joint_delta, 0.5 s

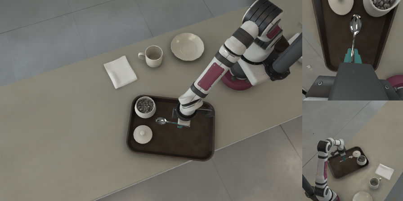R joints -21 33 109 -12 43 40, 362 138 78, 1 0 -100, -51 -86 -1, 7. Camera 563 330 967, -14 -34 -93, -93 37 0

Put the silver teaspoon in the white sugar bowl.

R500478491488541488493
